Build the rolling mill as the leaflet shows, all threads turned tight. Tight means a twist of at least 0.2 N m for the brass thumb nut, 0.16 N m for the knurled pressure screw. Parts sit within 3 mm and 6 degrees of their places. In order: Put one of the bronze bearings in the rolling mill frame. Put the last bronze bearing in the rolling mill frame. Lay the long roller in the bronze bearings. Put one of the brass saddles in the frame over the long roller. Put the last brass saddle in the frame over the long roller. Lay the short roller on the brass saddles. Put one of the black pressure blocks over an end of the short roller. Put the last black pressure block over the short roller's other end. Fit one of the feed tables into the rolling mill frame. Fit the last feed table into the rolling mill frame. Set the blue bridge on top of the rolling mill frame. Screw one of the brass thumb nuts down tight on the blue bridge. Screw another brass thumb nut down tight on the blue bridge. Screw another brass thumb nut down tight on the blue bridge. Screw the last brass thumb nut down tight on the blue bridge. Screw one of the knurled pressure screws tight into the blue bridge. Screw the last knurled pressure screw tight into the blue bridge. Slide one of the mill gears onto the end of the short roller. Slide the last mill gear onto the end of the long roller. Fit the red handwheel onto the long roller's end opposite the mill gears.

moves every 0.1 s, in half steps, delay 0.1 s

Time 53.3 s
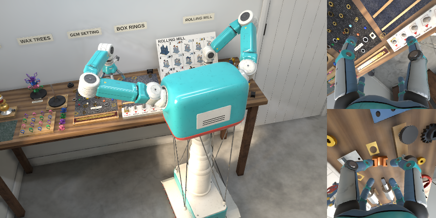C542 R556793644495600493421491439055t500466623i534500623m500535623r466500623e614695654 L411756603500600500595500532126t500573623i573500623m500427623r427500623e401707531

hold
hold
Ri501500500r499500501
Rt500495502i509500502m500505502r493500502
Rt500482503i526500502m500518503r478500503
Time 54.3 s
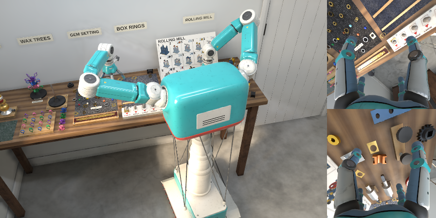C542 R556791644495600493421491440122t500433625i585500617m500568625r415500617e616693653 L411756603500600500595500532126t500573623i573500623m500427623r427500623e401707531

Ri508500494
R500492500t500504500m500496500r495500496
R500472500t500512500m500488500
R499448498503494500500t500512500
R500440497504466502500t500510499m500490499
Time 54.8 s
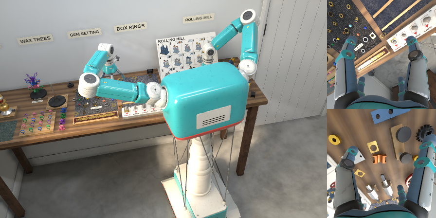C542 R556788644495600493421492440122t500432624i596500609m500567624r407500611e617693653 L411756603500600500595500532126t500573623i573500623m500427623r427500623e401707531

R500442497505434504500t500507499m500490499e523486484
R500452500505416504500t500505500m500489500
R499466498507408502500t500505500m500488500
R500490497507406502500t500506500m500488500
R500512497507406502500t500507500m500490500
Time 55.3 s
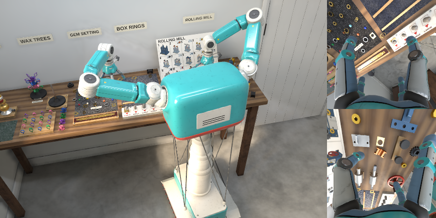C542 R556775644497600495468494405092t500445623i596500609m500551623r405500610e622690650 L411756603500600500595500532126t500573623i573500623m500427623r427500623e401707531

R500524500507406502500t500508500m500495500e492522516
R499526498506406501500t500508500m500497500e489520516
R500530497506406501500t500508500m500498500e488524517
R500534497506408501500t500507499i499500501m500483497r500500499e488526520
R502544499503414500500t500502500i500500499m500499500r499500499e484532522
